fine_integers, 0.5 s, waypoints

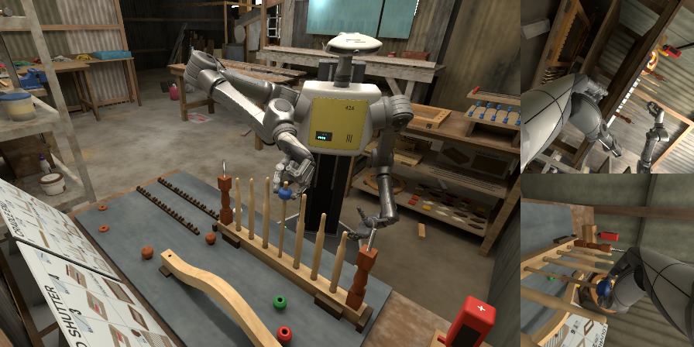R 700 -143 1024, 79 -26 -56, 32 95 0, 16, tips 15 27 134, 17 71 135, 7 47 72, -11 45 64. L 259 138 635, 32 -56 77, -84 22 50, 104, tips 9 10 133, 25 -112 135, 6 -113 135, -11 -113 131. Base. Camera 1275 -101 1395, -86 -16 -49, -20 98 2
70045,-14262,102432,3496,21438,-1841,1602,1472,2707,13393,1662,7137,13549,715,4719,7167,-1065,4517,6408,25942,13809,63458,7346,-576,11346,10370,877,991,13309,2489,-11246,13485,647,-11257,13531,-1136,-11328,13127,0,0,0

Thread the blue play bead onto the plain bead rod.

70167,-14433,93284,3431,20997,-1866,154,1369,3192,13298,1733,6644,13443,713,4724,7229,-1065,4514,6374,25944,13818,63447,7345,-569,11345,10370,877,991,13309,2492,-11246,13485,646,-11257,13531,-1140,-11328,13127,15,2,0
